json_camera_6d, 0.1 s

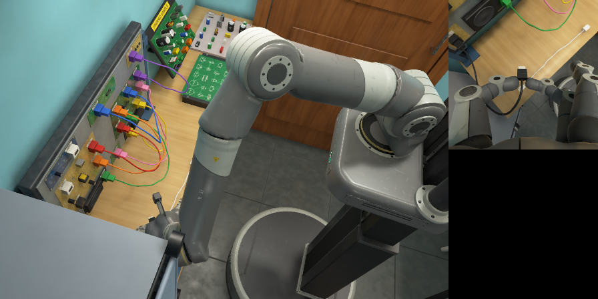R -190 207 1024, -42 4 91, 86 -29 41, 10, tips 0 -20 159, 30 95 176, 0 14 160, -30 95 176. Base. Camera 1946, 11 -55 -83
{"arm": {"position": [-0.190, 0.207, 1.024], "rotation": [-0.284, -0.955, -0.084, 0.862, -0.293, 0.413], "gripper": 0.010, "thumb": [0.000, -0.020, 0.159], "index": [0.030, 0.095, 0.176], "middle": [0.000, 0.014, 0.160], "ring": [-0.030, 0.095, 0.176]}, "base": [0.000, 0.000, 0.000]}

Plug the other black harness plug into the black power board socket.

{"arm": {"position": [-0.221, 0.199, 1.013], "rotation": [-0.384, -0.892, -0.240, 0.737, -0.452, 0.501], "gripper": 0.000, "thumb": [0.000, -0.011, 0.154], "index": [0.030, 0.094, 0.176], "middle": [0.000, 0.001, 0.153], "ring": [-0.030, 0.094, 0.177]}, "base": [0.000, 0.000, 0.000]}
